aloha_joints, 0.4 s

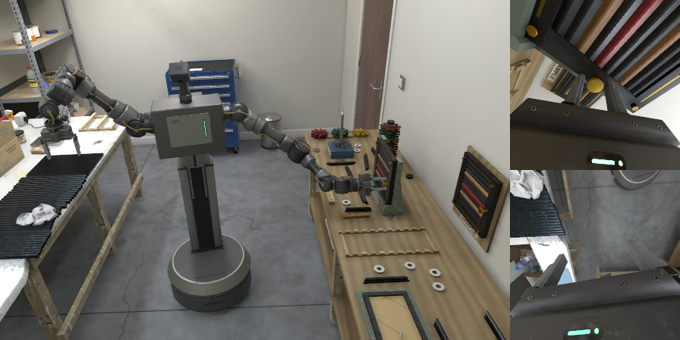R joints -5 140 7 97 -81 49 107, 378 -537 1279, 0 0 -100, 0 100 0, 110. L joints 31 54 -44 39 43 -46 7, 482 912 958, 18 98 0, -44 8 89, 37. Torso joints 768. Base. Camera 1985 33 2001, -86 13 -49, 18 98 -5
[0.539, 0.935, -0.768, 0.676, 0.747, -0.809, 0.126, 0.34, -0.093, 2.439, 0.121, 1.694, -1.405, 0.851, 1.868, 1.00, 0.768, 0.000, 0.000, 0.000]

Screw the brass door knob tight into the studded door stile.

[0.518, 0.844, -0.499, 0.631, 0.820, -0.627, 0.718, 0.34, -0.093, 2.440, 0.120, 1.693, -1.406, 0.852, 1.867, 1.00, 0.767, 0.000, 0.000, 0.000]
